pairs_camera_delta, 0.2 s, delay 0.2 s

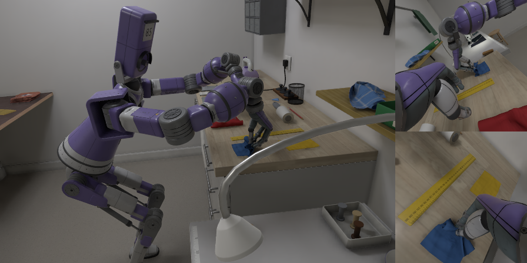R 206 42 1032, -33 90 29, 92 22 33, 0, tips 14 42 124, 22 50 126, 2 47 126, -12 47 122. L 191 -122 1195, 14 97 18, -25 -14 96, 42, tips 15 -18 124, 21 -75 125, 4 -75 125, -12 -76 121. Base. Camera 1368, -8 -91 -40

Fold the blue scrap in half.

R: position x=+2 y=+0 z=+0 rotation rx=-0.1 ry=+0.2 rz=-0.4 thumb thumb_x=+6 thumb_y=+34 thumb_z=-18 index index_x=-4 index_y=-22 index_z=-10 middle middle_x=+3 middle_y=-10 middle_z=-6 | L: position x=+0 y=+0 z=+0 grip=+1 thumb thumb_x=+0 thumb_y=+0 thumb_z=+0 index index_x=+0 index_y=-1 index_z=+0 | base forward=+0 left=+0 turn_left=+0.0
